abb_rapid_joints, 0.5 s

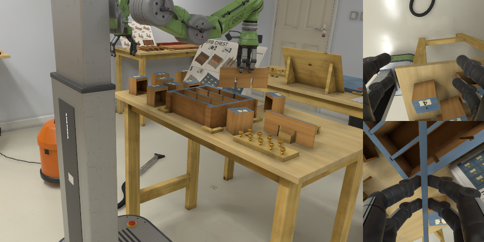R joints -1 -19 75 58 115 154 59, 479 -187 196, -1 0 -100, 54 84 0, 1, tips 18 -7 146, 18 10 146, -18 10 146, -18 -7 146. L joints 52 -19 73 58 122 146 -119, 325 514 175, 0 0 -100, 99 -14 0, 87, tips 18 52 146, 18 -52 147, -18 -52 147, -18 52 147. Torso joints 810. Base. Camera -562 -1093 435, 59 74 -32, 79 -62 4
T_ROB_R: MoveAbsJ [-1.3,-18.6,75.3,57.8,115.2,153.8,58.9], vmax, fine, tool0;
T_ROB_R: g_MoveTo 1.3;
T_ROB_R: Set_thumb [18.4,-7.3,145.8];
T_ROB_R: Set_index [18.4,10.0,146.4];
T_ROB_R: Set_middle [-18.4,10.2,145.8];
T_ROB_R: Set_ring [-18.4,-7.1,145.5];
T_ROB_L: MoveAbsJ [52.5,-19.5,73.4,57.7,121.8,145.7,-118.8], vmax, fine, tool0;
T_ROB_L: g_MoveTo 87.4;
T_ROB_L: Set_thumb [18.4,51.6,146.5];
T_ROB_L: Set_index [18.4,-51.8,146.8];
T_ROB_L: Set_middle [-18.4,-51.8,146.8];
T_ROB_L: Set_ring [-18.4,51.8,146.8];
Set_torso [810.3];
Set_base [0.0,0.0,0.0];

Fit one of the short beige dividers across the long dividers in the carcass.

T_ROB_R: MoveAbsJ [-18.1,-35.6,86.4,63.5,113.0,157.2,47.5], vmax, fine, tool0;
T_ROB_R: g_MoveTo 0.0;
T_ROB_R: Set_thumb [18.4,17.6,130.5];
T_ROB_R: Set_index [18.4,-27.0,122.0];
T_ROB_R: Set_middle [-18.4,-24.6,123.0];
T_ROB_R: Set_ring [-18.4,25.8,123.5];
T_ROB_L: MoveAbsJ [52.4,-19.3,73.4,57.7,121.8,145.7,-118.8], vmax, fine, tool0;
T_ROB_L: g_MoveTo 87.0;
T_ROB_L: Set_thumb [18.4,51.8,146.5];
T_ROB_L: Set_index [18.4,-51.1,146.0];
T_ROB_L: Set_middle [-18.4,-51.1,146.0];
T_ROB_L: Set_ring [-18.4,51.1,146.0];
Set_base [0.1,0.1,0.0];
